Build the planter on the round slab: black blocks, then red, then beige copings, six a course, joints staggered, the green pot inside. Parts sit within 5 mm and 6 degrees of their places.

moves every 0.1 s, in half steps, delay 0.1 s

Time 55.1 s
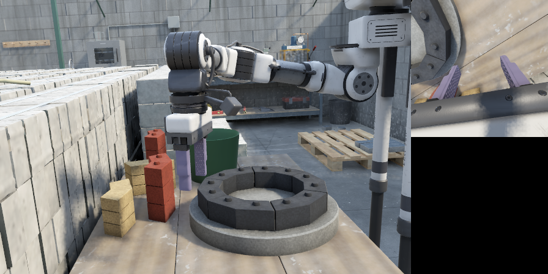C513 R489560419500600501459501409072e518509505

R453500603500582500500
R453500608499586498500
R451500608499586498500
R451500608500586500500
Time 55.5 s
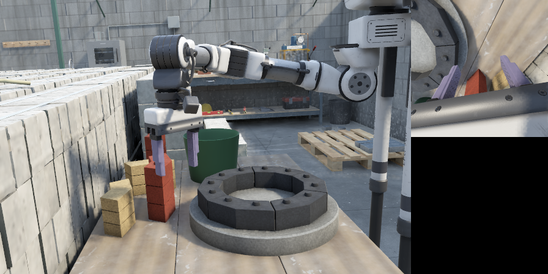C513 R480560441501600500415501447072e517507524

R452502606500586500500
R457502597500578500500
R462502584500566500500
R473500559502548499500
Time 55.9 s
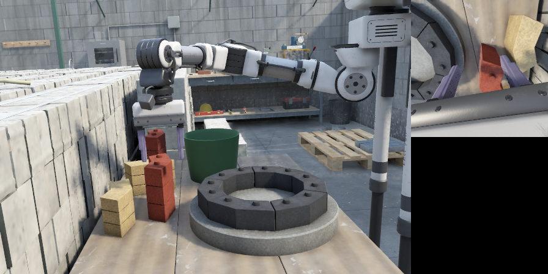C513 R471560462501600499400501504072e519505539

R483500536502530499500
R492500517
R498500505500504500500
hold
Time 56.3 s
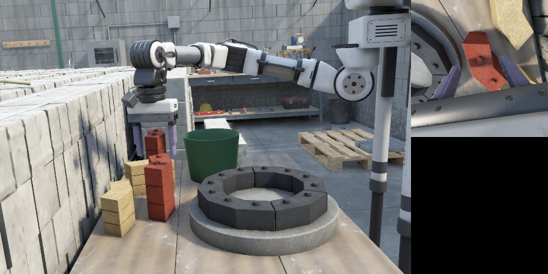C513 R468560469501600500403501523072e519505542

hold
hold
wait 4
R501524497
R501548497498498501500
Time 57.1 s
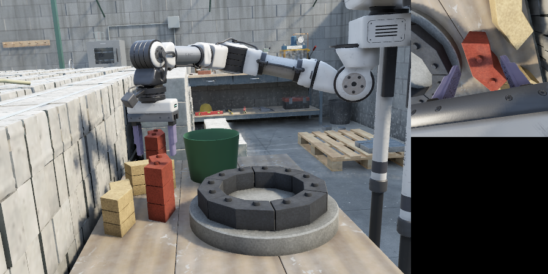C513 R468560469501600500403501523072e519506542

R499564498
R498562501500500500465
R500546500
R500528500
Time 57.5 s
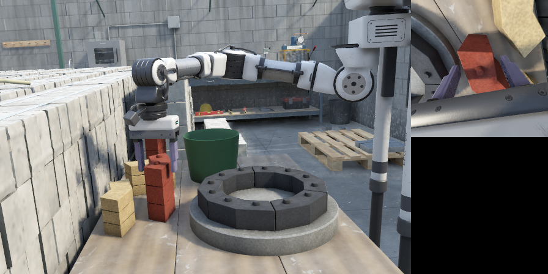C513 R468573469501600500403501522072e518511542

R500512500
hold
hold
hold
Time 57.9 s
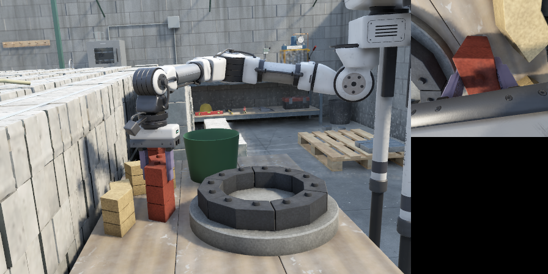C513 R468575469501600500403501522050e518512542

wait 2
R500488500
R500478500
R500470500
R504470498501502502500
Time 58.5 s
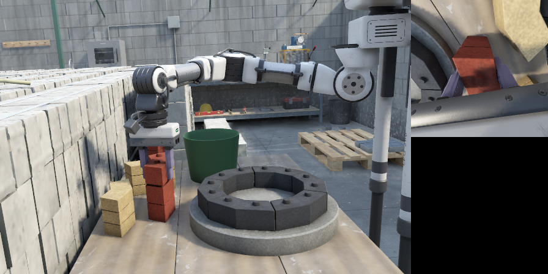C513 R468573468501600499403501522050e518511543

R515476489503510501500
R531488480502524499500
R553494462502542499500
R574496449502560499500
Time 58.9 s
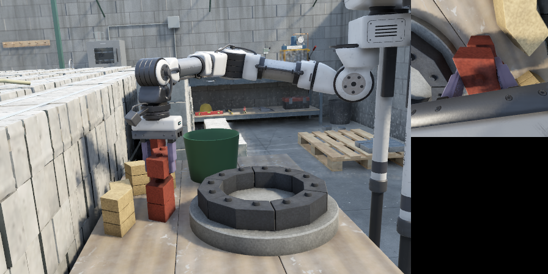C513 R472570465501600499406501534050e519508542

R590494437502572499500
R599496431502578499500
R601496430502582499500
R602496428502584499500
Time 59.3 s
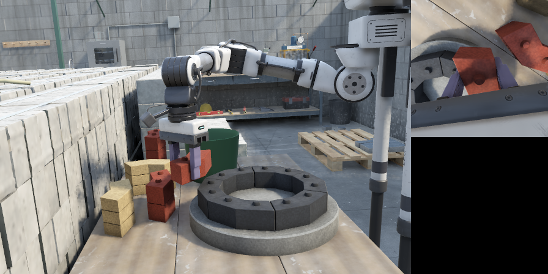C513 R491570452501600500436501577050e519503536

R603496430502584499500
R603496430501582497500
R592496436501574497500
R580494444501566497500e498506449
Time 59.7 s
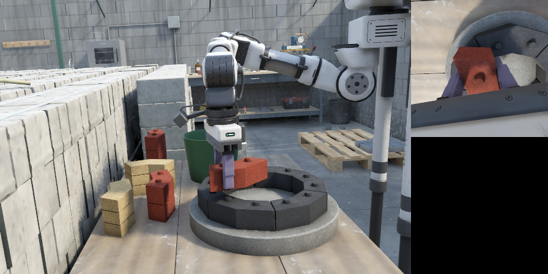C513 R512570437501600500491500600050e519497524

R559494459499548498500e495518463
R537496475499530498500
R515496489500514500500
hold
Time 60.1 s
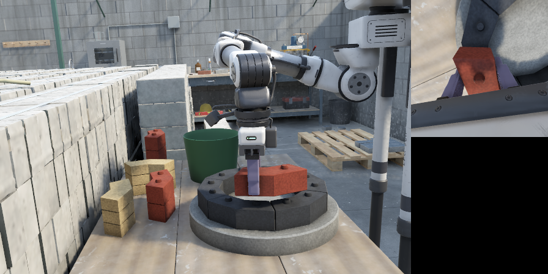C513 R522570429501600500522499598050e519499518

R500496500499500498500
hold
R500498500
R497506499
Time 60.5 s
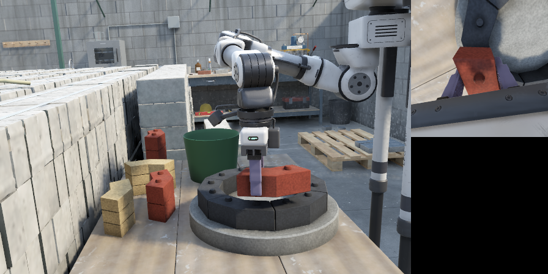C513 R522570429502600500522500598050e519499518

R497518499
R498522501
R500524500500502500522
R500518500
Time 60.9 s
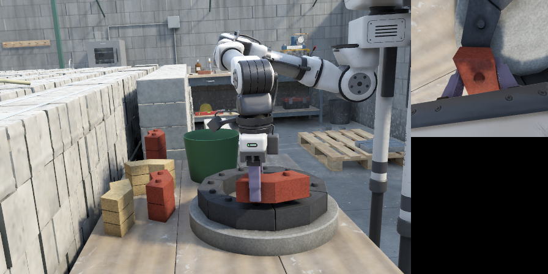C513 R522575429501600500522500597050e518501517

R502512499
hold
hold
hold
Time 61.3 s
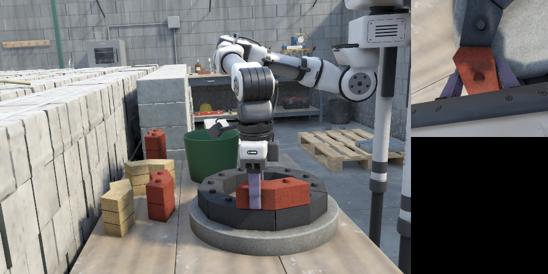C513 R522576429501600500523500597072e518502517

hold
hold
hold
R500490500
R500476500
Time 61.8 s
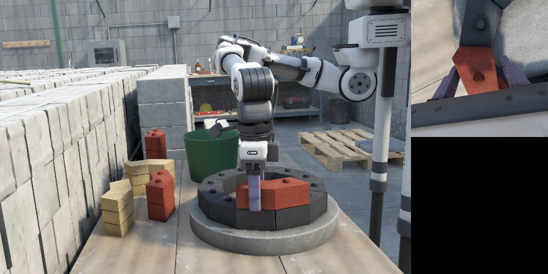C513 R522576429502600500523500597072e518502517

R500454500
R500440500
R501444502
R498458501500498500500
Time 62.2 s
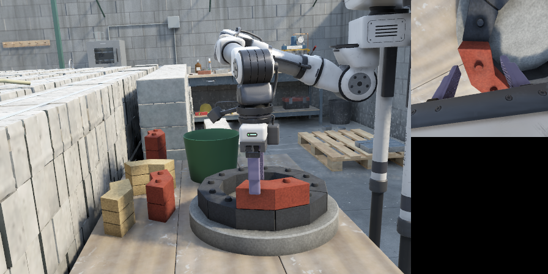C513 R522565429501600500523500597072e520497518

R490478507500492500500
R480492515500482500500
R457500532500464500500
R434502548500446500500
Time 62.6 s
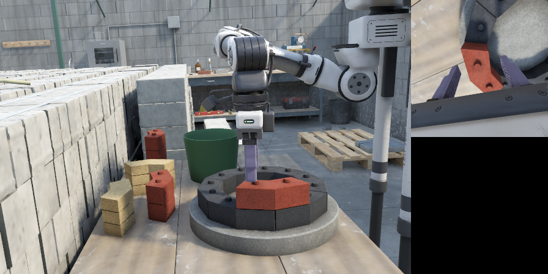C513 R516562434501600500504500600072e520497522

R411502562500430500500
R399502570500420500500
R396514573500414500500
R397526575500412500500
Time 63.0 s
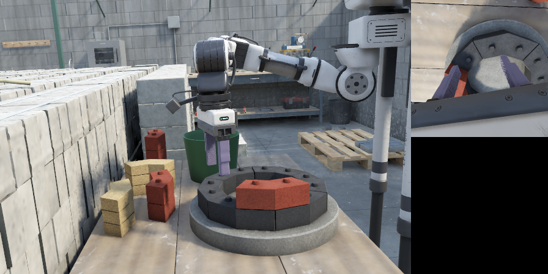C513 R498563446502600500455501589072e518503534

R397538575501412502500
R396540573501414502500
R405528567501420502500
R417512560498430501500
